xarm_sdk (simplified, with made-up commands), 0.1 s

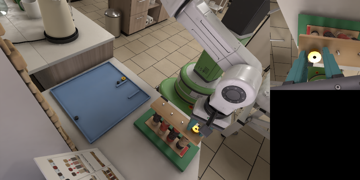R 670 425 916, 0 0 -100, 56 -83 0, 33. Base. Camera 1004 497 1366, -38 -52 -77, -88 47 11
arm.set_servo_cartesian([670.1, 425.0, 915.7, -179.9, 0.3, 34.1])
arm.set_gripper_position(298)
base.move(0.0, 0.0, 0.0)

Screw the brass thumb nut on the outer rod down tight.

arm.set_servo_cartesian([669.9, 425.1, 915.6, -179.9, 0.3, 35.4])
arm.set_gripper_position(117)
base.move(0.2, 0.1, 0.0)
